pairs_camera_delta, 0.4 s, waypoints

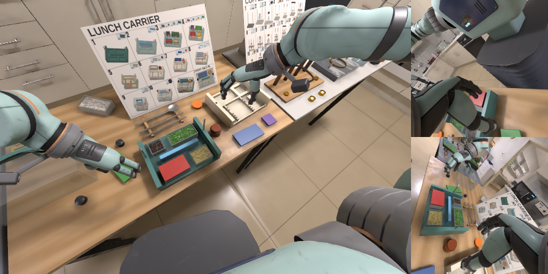R 90 -108 425, -6 50 86, -96 -25 8, 62, tips 12 2 105, 18 77 106, 3 77 105. L -207 84 368, -7 50 86, -99 -13 -1, 57, tips 13 -4 105, 18 -74 105, 4 -74 105. Base. Camera 506, 6 -50 -86

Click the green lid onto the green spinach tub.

R: position x=-138 y=+55 z=-9 rotation rx=+1.5 ry=-12.9 rz=-21.9 grip=+1 thumb thumb_x=+0 thumb_y=+0 thumb_z=+0 index index_x=+0 index_y=+0 index_z=+0 middle middle_x=+0 middle_y=+0 middle_z=+0 | L: position x=-66 y=-27 z=-25 rotation rx=+1.5 ry=-12.3 rz=-21.5 grip=-1 thumb thumb_x=+0 thumb_y=+0 thumb_z=+0 index index_x=+0 index_y=+0 index_z=+0 middle middle_x=+0 middle_y=+0 middle_z=+0 | base forward=+0 left=+0 turn_left=+0.0
